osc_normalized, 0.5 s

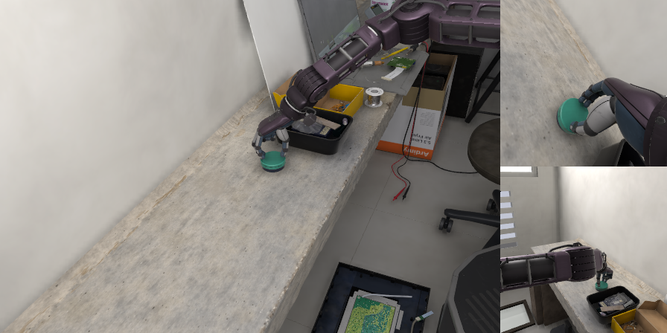R 593 -429 639, 0 0 -100, 94 -34 0, 36, tips 12 15 105, 20 64 106, 5 63 105, -8 34 55, -17 33 50. Camera 843 416 1253, -18 -79 -59, -96 28 -9

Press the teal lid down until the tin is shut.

[-0.001, 0.001, -0.034, 0.000, 0.000, 0.000, 0.10, 0.000, 0.000, 0.000, 0.000, 0.000, 0.000, 0.000, 0.000, 0.000, 0.000, 0.000, 0.000, 0.000, 0.000, 0.000]
